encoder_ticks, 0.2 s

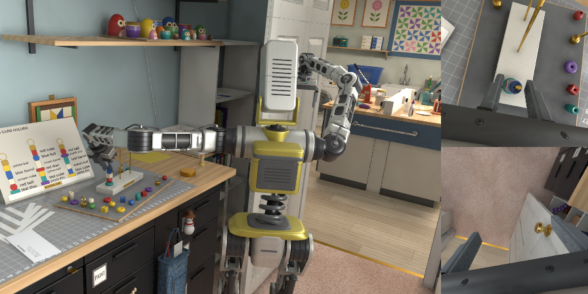R joints 144 20 -127 64 -41 102 -148, 471 -172 394, 0 0 -100, 0 100 0, 110. L joints 81 125 -92 78 -54 71 -74, 179 664 112, 48 -17 -86, -34 -94 0, 34. Torso joints 425. Base. Camera -1425 215 719, 96 -1 -29, 1 -100 7
3683,2279,600,2781,1583,3206,368,110,2975,3468,1001,2940,1439,2861,1211,34,425,0,0,2048

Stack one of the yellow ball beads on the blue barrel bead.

3684,2279,601,2781,1583,3206,369,110,2977,3479,1001,2935,1443,2870,1198,34,425,0,0,2048
